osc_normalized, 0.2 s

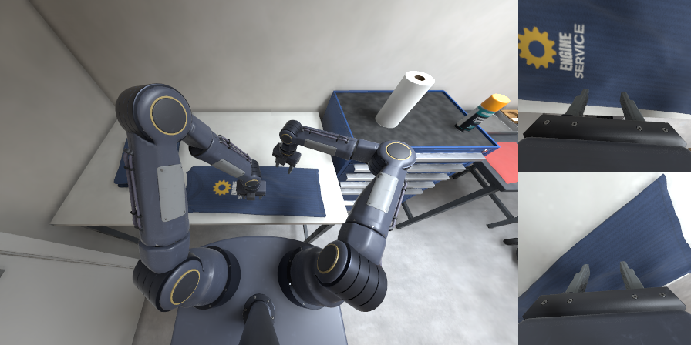R 498 -116 920, -1 0 -100, -58 -82 1, 56. L 361 30 899, 9 0 -100, -3 -100 0, 59. Base. Head 0 57. Camera 43 -1 1589, 54 0 -84, 0 -100 0

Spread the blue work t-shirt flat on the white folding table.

[0.017, 0.183, -0.028, 0.005, 0.003, 0.154, -0.03, 0.001, -0.004, -0.016, 0.000, 0.000, 0.000, -0.07, 0.000, 0.000, 0.000, 0.000, 0.000]
